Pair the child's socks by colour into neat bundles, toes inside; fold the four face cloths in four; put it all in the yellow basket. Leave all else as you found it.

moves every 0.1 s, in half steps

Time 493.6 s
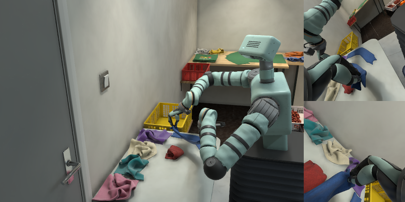C521 R526689630497600501406497533000t512531605i518542605m505541606e587637685 L561690588500600502519502402000t512469605i517460605m506460605e558671494

R523498568 L523496566e476518577
R523498568 L523496564e480516577
R521498566 L523498564e486514574
R521498564 L521498562e489510572
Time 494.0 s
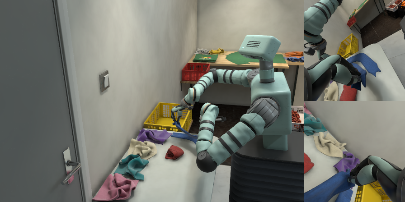C521 R531689645497600501406497533000t512531605i518542605m505541606e597636696 L565690602500600502519502402000t512469605i517460605m506460605e553675511

R521500562 L520498558e495508567
R522504558 L522504558e501512562
R522510556 L524512556e508514557
R524522554 L526522552e516520553
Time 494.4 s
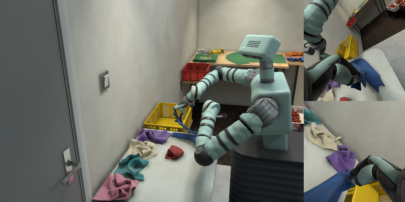C521 R536692658497600501406497533000t512531605i518542605m505541606e608635704 L570692616500600502519502402000t512469605i517460605m506460605e553677526

R526530552 L525528550e521522546
R525534546 L525534546e524524540
R522532540 L522534540e523520532
R519528530 L517528530e518516522
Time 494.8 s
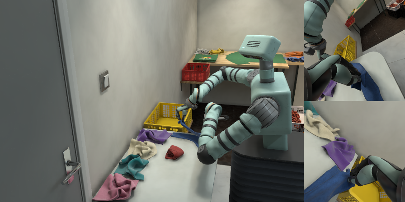C521 R541700669497600501406497533000t512531605i518542605m505541606e617636709 L575700626499600502519502402000t512469605i517460605m506460605e558682535

R514520521 L514518519e516512514
R507510509 L509508509
hold
hold
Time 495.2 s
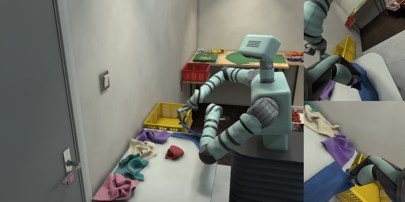C521 R542702671497600501406497533000t512531605i518542605m505541606e620637710 L576702628500600502519503402000t512469605i517460605m506460605e560683538

hold
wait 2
R502496496 L499498494
R501496494
hold
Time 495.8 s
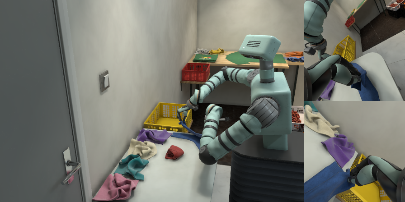C521 R542702670497600501406497533000t512531605i518542605m505541606e620637710 L576702628499600503519503402000t512469605i517460605m506460605e560683537

hold
hold
R498502496 L500502496
R495506494 L497506494
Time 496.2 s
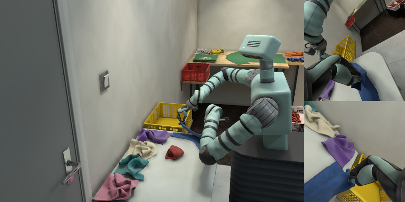C521 R542703670497600501406497533000t512531605i518542605m505541606e619638709 L576703627499600503519503402000t512469605i517460605m506460605e560683537

R495510490 L495512490
R493514489 L493516489
R491518489 L493518489
R491520487 L491520489
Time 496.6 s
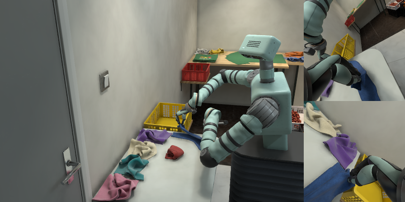C521 R540707668498600501406498533000t512531605i518542605m505541606e617641708 L574707625500600503519503402000t512469605i517460605m506460605e561684533

R491520489 L489520487
R491520487e483514488 L491520487
R491520487 L491520487
R491520487 L491522489
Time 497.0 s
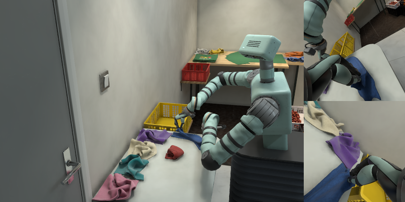C521 R537713666498600501406498533000t512531605i518541605m505541606e614644705 L571712623500600503519503402000t512469605i517460605m506460605e562685529

R493520491 L493524491
R493522491 L493522491
R495522492 L493520491
R497518494 L495518492
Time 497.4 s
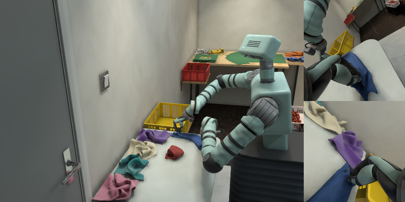C521 R535718664498600501406498533000t512531605i518541605m505541606e612649703 L569718621500600502519502402000t512469605i517460605m506460605e563687526

R499514494 L500514496
R500510496 L500510498
L500504498
L502500498
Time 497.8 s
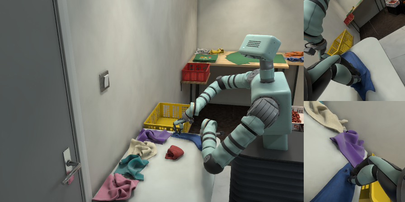C521 R535720664498600501406497533000t512531605i518541605m505541606e611651702 L569720621500600503519503402000t512469605i517460605m506460605e564687525

hold
hold
R498496498 L502496496t503477491
R496496500t502515494i499493497m499498497 L501496494t503485494i499504498m497502498
R496496500t501499498i500508500m499510499 L501496492t501500498i500488502m498491500
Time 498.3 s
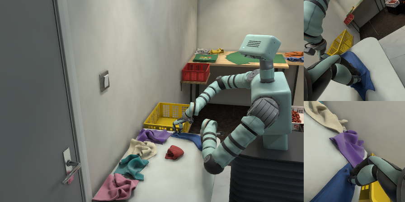C521 R534720664498600501406497533000t512531605i517542605m505542606e611651702 L569720621500600503519503402000t511469605i517460605m506460606e564687524

R496496500t501488499i500517500m499518499 L503496492t501511500i500481501m499482500
R496496500t501486500i500520500m499518500 L503496492t501514500i501481500m499484500
R494496501t500488501i500513500m499511501 L503496492i501489499m499487500
R494496501i500505500 L503496492t500505500m499494500
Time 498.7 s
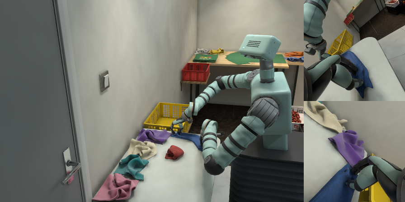C521 R533720665498600501406497533028t513520604i517560605m503560605e610651702 L569720619499600503519503402026t513480604i518441605m503442605e564687523

R496494498t500498500 L501498494i500499500
R496494498i500499500 L501498494
R496496500m500499500 L503496494
R498496500
